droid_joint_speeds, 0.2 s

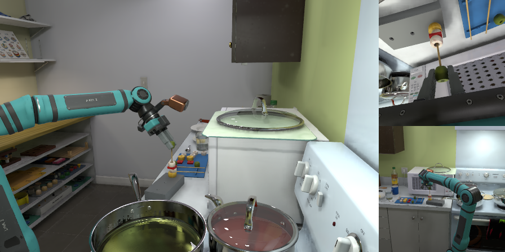R joints -41 -15 106 -34 71 65, 520 242 172, 59 -19 -79, 32 95 0, 24. Base. Camera 642 -783 491, -5 97 -23, 100 5 -2

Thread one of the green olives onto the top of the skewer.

[0.00, 0.00, 0.00, 0.00, -0.01, 0.00, 0.79, 0.000, 0.000, 0.00]
